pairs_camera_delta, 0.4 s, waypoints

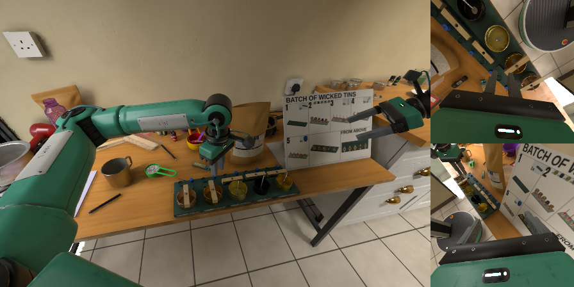R 449 -51 524, -72 34 60, 35 -58 74, 100. L 8 84 542, 0 79 62, -62 48 -62, 24. Base. Head 18 38. Camera 517, 0 -79 -62

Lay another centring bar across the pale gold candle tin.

R: position x=+0 y=+0 z=+0 | L: position x=+17 y=-6 z=+9 rotation rx=+0.1 ry=-19.7 rz=-15.1 | base forward=+0 left=+0 turn_left=+0.0 | head pan=-0.1 tilt=+0.0
